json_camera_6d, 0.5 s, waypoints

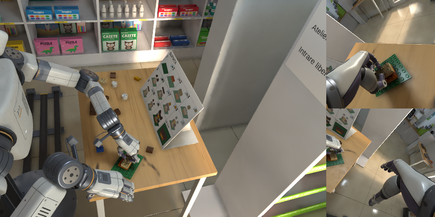R -162 255 794, -12 68 72, 96 -10 26, 96, tips 15 -12 123, 21 106 124, 4 106 125, -13 107 122, -28 104 102. L -153 224 1150, -12 68 72, -90 -38 22, 8, tips 18 -31 106, 18 -63 108, 6 -45 63, -10 -43 56, -22 -42 51. Base. Camera 1035, 12 -68 -72
{"right": {"position": [-0.162, 0.255, 0.794], "rotation": [-0.251, -0.728, 0.638, 0.960, -0.103, 0.260], "gripper": 0.096, "thumb": [0.015, -0.012, 0.123], "index": [0.021, 0.106, 0.124], "middle": [0.004, 0.106, 0.125], "ring": [-0.013, 0.107, 0.122], "little": [-0.028, 0.104, 0.102]}, "left": {"position": [-0.153, 0.224, 1.150], "rotation": [-0.425, 0.622, -0.657, -0.898, -0.383, 0.218], "gripper": 0.008, "thumb": [0.018, -0.031, 0.106], "index": [0.018, -0.063, 0.108], "middle": [0.006, -0.045, 0.063], "ring": [-0.010, -0.043, 0.056], "little": [-0.022, -0.042, 0.051]}, "base": [0.000, 0.000, 0.000]}

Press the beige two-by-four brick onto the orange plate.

{"right": {"position": [-0.161, 0.255, 0.794], "rotation": [-0.251, -0.728, 0.638, 0.960, -0.102, 0.261], "gripper": 0.096, "thumb": [0.015, -0.012, 0.123], "index": [0.021, 0.106, 0.124], "middle": [0.004, 0.106, 0.125], "ring": [-0.013, 0.107, 0.122], "little": [-0.028, 0.104, 0.102]}, "left": {"position": [-0.155, 0.238, 1.165], "rotation": [-0.425, 0.623, -0.656, -0.897, -0.387, 0.213], "gripper": 0.000, "thumb": [0.018, -0.038, 0.103], "index": [0.020, -0.053, 0.103], "middle": [0.006, -0.045, 0.063], "ring": [-0.010, -0.043, 0.056], "little": [-0.022, -0.042, 0.051]}, "base": [0.000, 0.000, 0.000]}
